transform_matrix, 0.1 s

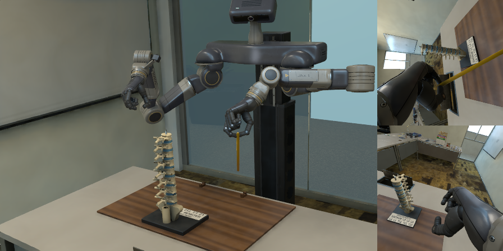R 532 -209 371, 9 42 -90, 99 -8 6, 20, tips 17 23 107, 17 71 107, 6 44 74, -10 40 66, -21 39 60. L 491 193 309, 47 29 -84, -53 85 0, 0, tips 17 -36 106, 19 -54 108, 6 -45 63, -10 -42 56, -22 -42 51. Base. Camera 1765 1023 780, -75 -61 -27, -62 78 -6
right matrix: 0.049 0.995 0.088 0.532 0.904 -0.082 0.420 -0.209 0.425 0.059 -0.903 0.371; gripper: 0.020; thumb: 0.017 0.023 0.107; index: 0.017 0.071 0.107; middle: 0.006 0.044 0.074; ring: -0.010 0.040 0.066; little: -0.021 0.039 0.060
left matrix: -0.707 -0.533 0.466 0.491 -0.446 0.846 0.291 0.193 -0.549 -0.002 -0.836 0.309; gripper: 0.000; thumb: 0.017 -0.036 0.106; index: 0.019 -0.054 0.108; middle: 0.006 -0.045 0.063; ring: -0.010 -0.042 0.056; little: -0.022 -0.042 0.051
base: 0.000 0.000 0.000

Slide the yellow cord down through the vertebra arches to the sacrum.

right ring: -0.010 0.041 0.066
left matrix: -0.746 -0.394 0.537 0.500 -0.319 0.919 0.230 0.185 -0.585 0.000 -0.811 0.325; thumb: 0.021 -0.056 0.093; index: 0.023 -0.035 0.094; middle: 0.006 -0.044 0.063; ring: -0.011 -0.042 0.056; little: -0.021 -0.041 0.051
